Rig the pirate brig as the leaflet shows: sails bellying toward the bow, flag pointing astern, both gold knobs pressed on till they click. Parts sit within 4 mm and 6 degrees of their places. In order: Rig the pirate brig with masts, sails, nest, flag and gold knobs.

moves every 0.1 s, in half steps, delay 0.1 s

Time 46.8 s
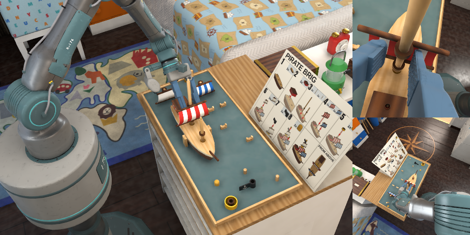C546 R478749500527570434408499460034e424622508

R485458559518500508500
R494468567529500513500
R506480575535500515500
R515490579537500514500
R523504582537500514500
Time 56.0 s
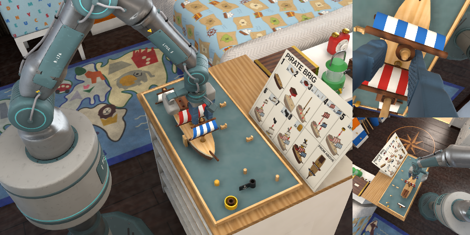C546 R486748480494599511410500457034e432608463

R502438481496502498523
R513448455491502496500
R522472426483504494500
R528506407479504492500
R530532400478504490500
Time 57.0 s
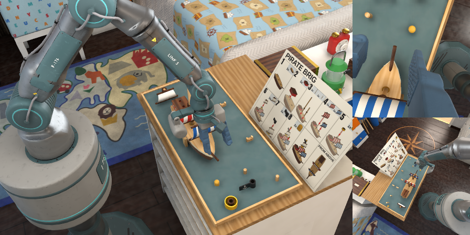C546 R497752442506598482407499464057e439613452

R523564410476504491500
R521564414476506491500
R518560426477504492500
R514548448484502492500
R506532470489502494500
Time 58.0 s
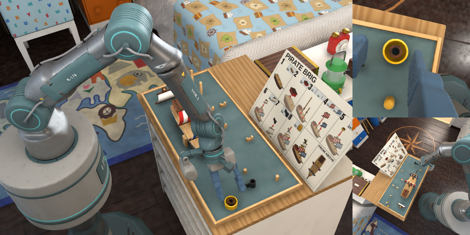C546 R504772417513591460405499469057e452629447

hold
hold
R497498503
hold
R497498501
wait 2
R501506496
R503518492
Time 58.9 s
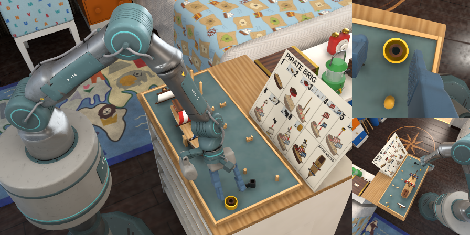C546 R504772418513591460405499468057e453630446

R504530487
R503534484
R503528486
R504516493
R503510497
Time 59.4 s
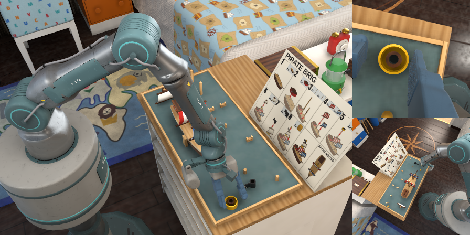C546 R506780414512591460405499469057e457636444

R503506499
R500502500
hold
R497498501501500498470
hold
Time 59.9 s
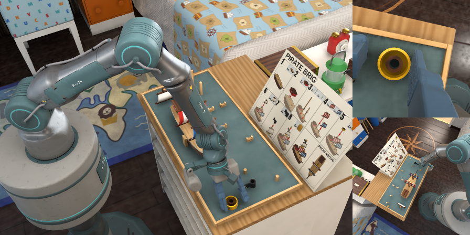C546 R507782414513591460405499469057e457637444

hold
hold
hold
hold
R497484501
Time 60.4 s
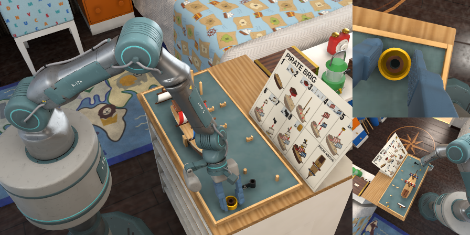C546 R507782414513591460405500469039e457637444

R496470505
R491448520
R484430537500498500500
R478418554
R474416563500498500500
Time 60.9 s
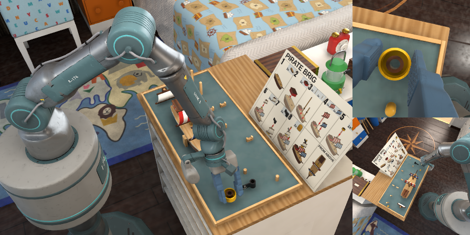C546 R505770419514591460405500468039e450625448

R472418571499498502500
R471420572499498502500
R472420573
R472420573502498501500
R473422573501496503500
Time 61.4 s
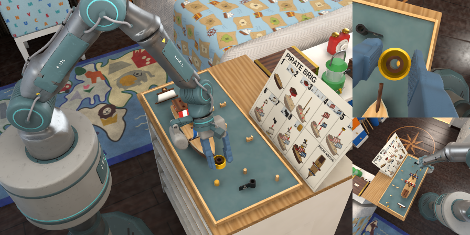C546 R498748437515590460406500466039e434609459

R472422575
R473422575
R473422575500498500500
R473422575
R473424575502498501500
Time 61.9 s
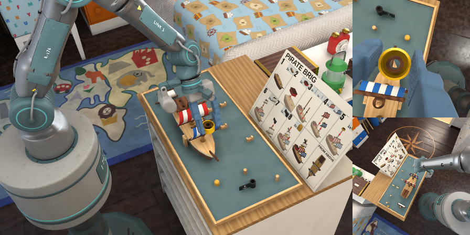C546 R491728457516590460407500463039e417599467

R473426578
R473430582501498503500
R471438587
R472448590500498500500
R471468590
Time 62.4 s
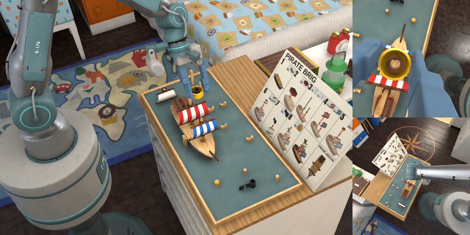C546 R484710479516591461408500462039e405594471

R474488582
R481506559501498503500
R489516532
R493512510
hold
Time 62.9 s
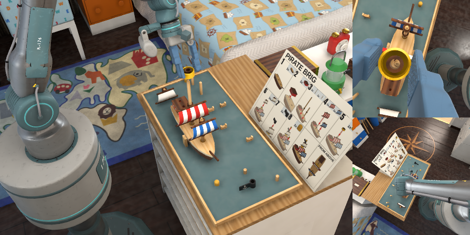C546 R479710495516591461408499460039e405595477

hold
hold
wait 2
R500498496
hold
hold
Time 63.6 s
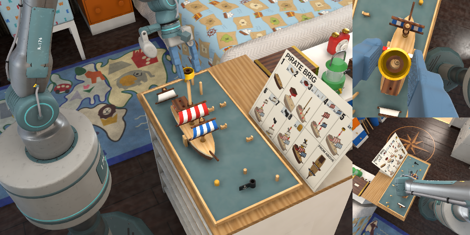C546 R480710495516591461408499460039e405595477

hold
R495506496
R493514495
R495520496
R497522497
R496524498
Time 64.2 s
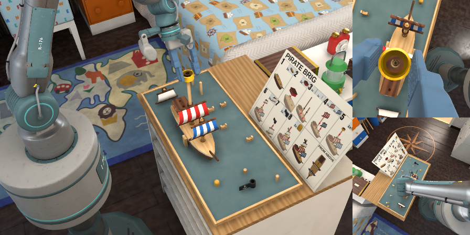C546 R479714495516591461408499460039e407596478

R496530498503500499500
R496546498
R496566498
R496580500
R494582499
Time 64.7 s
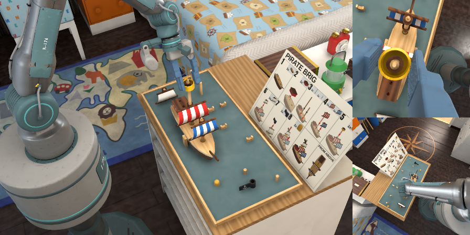C546 R479727495516591462408500460039e414601483

R494568499
R496550500
R496532498
R497518497500500500513
hold
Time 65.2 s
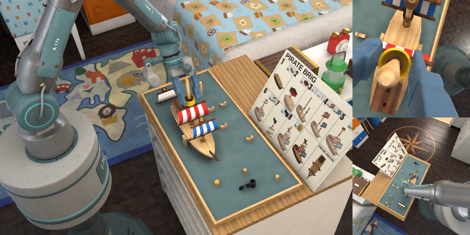C546 R478742495516591462408500460039e421607488

hold
hold
hold
hold
R495486502
R490472509
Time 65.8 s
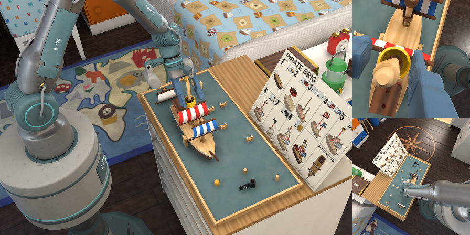C546 R478743495516591461408499460053e420607488

R483454519
R477444533500500500483
R467458560498500499500
R458482582
R452508595496500500500
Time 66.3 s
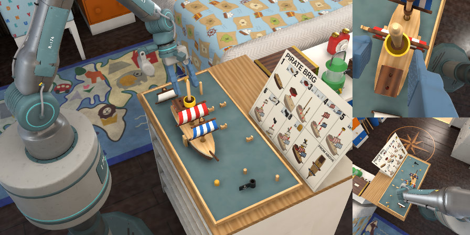C546 R472732506517590461408500460046e412603491

R451524597496500498500
R450538594496500498500
R452546590498500499500
R454554589498500499500
R456558586498500499500
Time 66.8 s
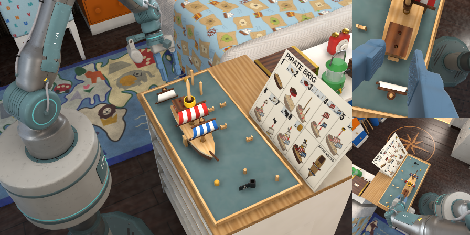C546 R460741531518588457408499460036e410614510

R458566582498500499500
R461570575498500499500
R468576564
R473576552500500500500
R483562530500500500500
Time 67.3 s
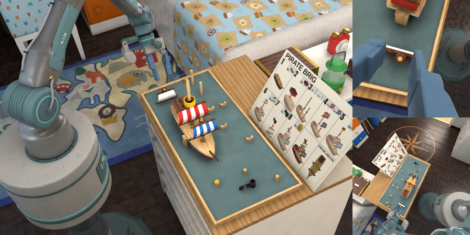C546 R450760552519587454408499460036e409633529

R492542509501500498500
R496518498
hold
R499498497
hold
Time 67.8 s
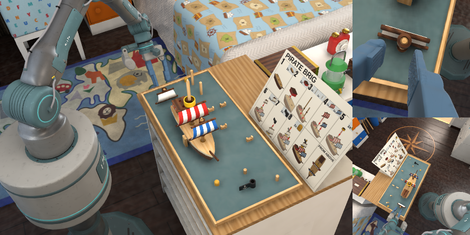C546 R448768554520586454408500460036e409637532

hold
R503506493
R506514487
R508526482
R511532481
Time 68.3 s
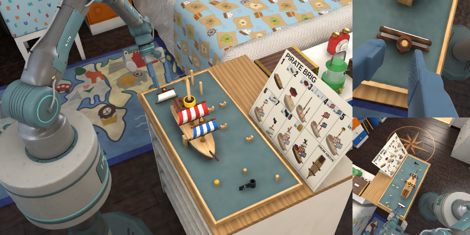C546 R450771553520587454408500460036e410639532

R510528482
R506518487
R503508493
R502506494
hold
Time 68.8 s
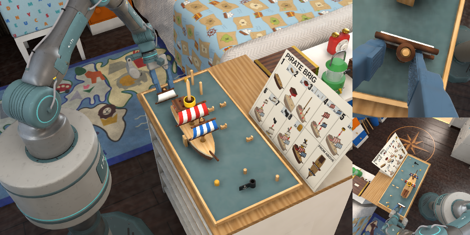C546 R452777550520587454408500460036e413642533

hold
R498496499500498500464
hold
R499498497500500500500
R499498497
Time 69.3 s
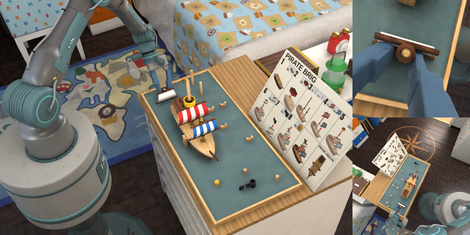C546 R452777550520586454408499460021e413642533

hold
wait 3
R499486497
R501470498
R501450498
R499436497
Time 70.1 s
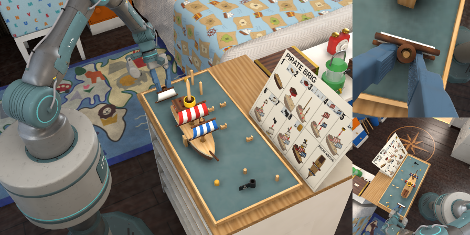C546 R452773550520587454408499460020e412639531

R500428496
R502422490
R512416473
R520408454
R525406443
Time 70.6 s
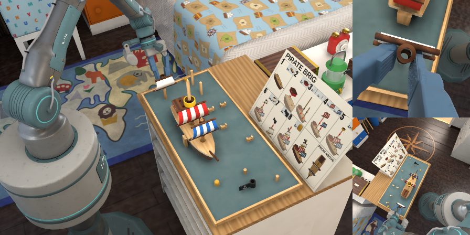C546 R454753546520587454409500460020e409623520

R528406440
R529408439
R531408439
R532410438
R532410438498502499500
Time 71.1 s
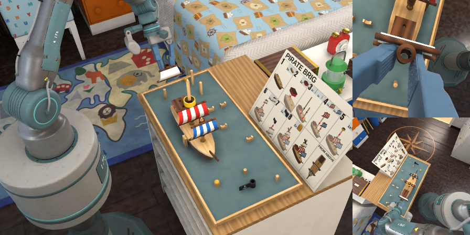C546 R462729531519587455408500460020e407607502

R533414436
R536416433
R538422427
R541430424
R543450421
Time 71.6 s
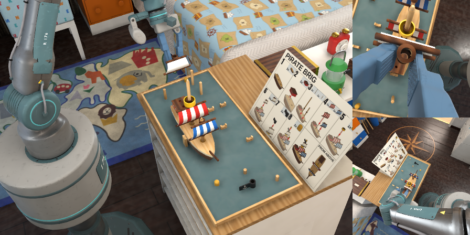C546 R472708513519587454408499460020e404597486

R540474422
R530498441
R517510466497500497500
R504510486
hold
